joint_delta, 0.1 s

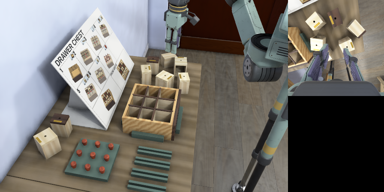R joints 60 113 -58 118 -54 104 -108, 565 50 161, 1 1 -100, -4 -100 -1, 42. Torso joints 579. Base. Camera 211 954 720, 36 -67 -65, -88 -48 0

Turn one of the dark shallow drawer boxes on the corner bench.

R566496516524499454619512 B500500500
